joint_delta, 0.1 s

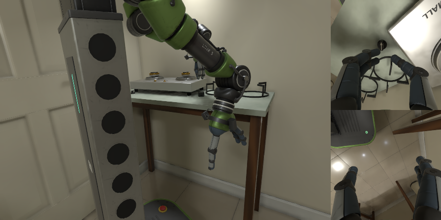R joints 8 -25 79 -4 -79 -6, 193 -239 751, 25 0 -97, 97 0 25, 126, tips 0 -75 146, 12 74 147, -12 74 147. L joints -6 6 84 -34 -80 -104, 515 220 934, -4 -8 -100, 40 91 -9, 24, tips 0 20 144, 12 -21 146, -12 -21 146. Torso joints 831. Base. Camera -251 -578 1056, 52 81 -28, 83 -56 -6

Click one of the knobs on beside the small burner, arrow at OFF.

Ri500500500m500500500 L475505436501534554504t500503501i500499501m500500500
